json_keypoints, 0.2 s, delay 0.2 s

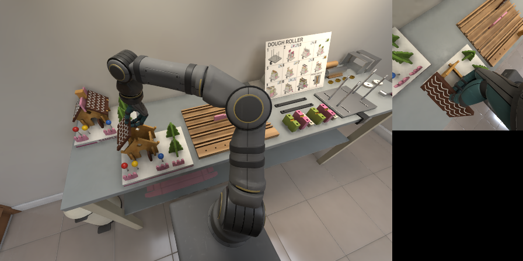R 430 248 1050, 0 70 -71, 1 -71 -70, 3, tips 13 32 104, 17 48 105, 4 48 105. Base. Head -18 52. Camera 11 136 1468, 59 -19 -79, -31 -95 0
{"arm": {"points": [430.1, 163.5, 1135.2, 429.9, 256.2, 1058.1, 430.1, 239.8, 1041.9], "thumb": [12.5, 32.2, 104.5], "index": [17.2, 48.0, 105.3], "middle": [4.0, 47.7, 105.2]}, "base": [0.0, 0.0, 0.000], "head": [-0.314, 0.907]}

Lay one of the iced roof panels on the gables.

{"arm": {"points": [428.9, 165.2, 1115.7, 428.8, 257.5, 1038.4, 428.9, 243.5, 1024.2], "thumb": [13.7, 46.2, 99.4], "index": [17.3, 40.8, 102.9], "middle": [3.8, 42.6, 103.1]}, "base": [-0.1, 0.0, 0.000]}
